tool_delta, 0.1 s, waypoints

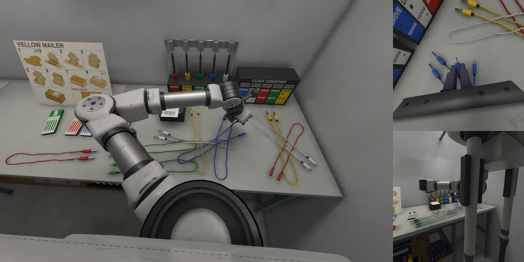R 191 499 428, 40 86 31, 62 0 -79, 10. Base. Head 4 54. Camera 573, 0 81 59, 100 0 0

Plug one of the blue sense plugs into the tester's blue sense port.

R511455471515500473490 B500500500 E499500
